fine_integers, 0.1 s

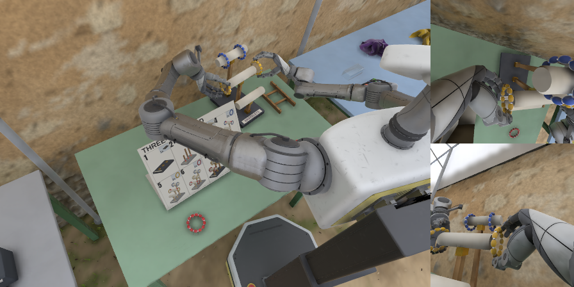R 759 -23 201, 24 90 -36, 57 17 80, 63, tips 12 11 134, 24 95 135, 6 85 135, -11 85 132. L 667 179 204, -25 -90 -35, -32 -26 91, 63, tips 12 -12 134, 25 -95 135, 6 -87 135, -11 -85 131. Base. Camera -146 483 1038, 53 -18 -83, -27 -96 4
75898,-2341,20065,-9544,-22840,-16792,6250,1216,1143,13400,2403,9479,13548,637,8547,13516,-1117,8527,13168,66670,17888,20443,18639,-4907,-205,6291,1223,-1178,13393,2475,-9499,13548,604,-8678,13469,-1103,-8541,13150,0,0,0

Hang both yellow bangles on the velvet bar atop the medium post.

75697,-2031,20039,-9661,-22834,-16812,4802,1519,2164,13410,2303,8579,13548,642,8508,13513,-1120,8509,13165,66761,17531,20482,18560,-5024,-196,4835,1325,-2300,13304,2373,-8246,13532,603,-8721,13463,-1107,-8568,13146,0,-1,-4
